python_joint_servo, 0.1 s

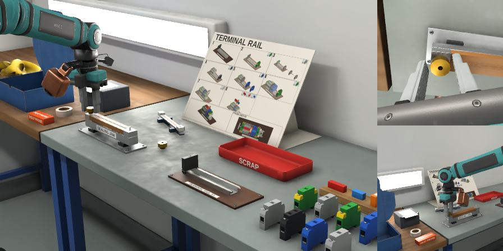R joints 3 1 108 0 71 -170, 652 -33 73, 0 0 -100, -22 -97 0, 36. Camera -1008 -910 635, 90 30 -32, 31 -95 -3
arm.servo_j([0.056, 0.017, 1.883, -0.001, 1.236, -2.973])
arm.gripper.move(0.036)

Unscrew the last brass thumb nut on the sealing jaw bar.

arm.servo_j([0.055, 0.019, 1.881, -0.001, 1.237, -2.969])
